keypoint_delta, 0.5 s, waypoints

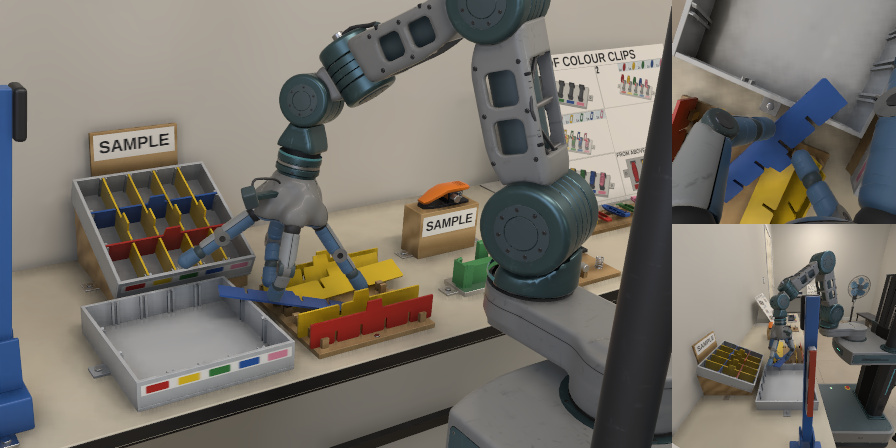R -60 578 1159, -17 98 -12, -20 8 98, 30, tips 0 -25 157, 124 0 138, 0 25 158, -124 0 138. Camera 636, 2 39 92, 100 -5 0

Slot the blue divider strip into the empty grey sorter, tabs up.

R499506499497500507500499494t500505500i500500500m500494500r500500500
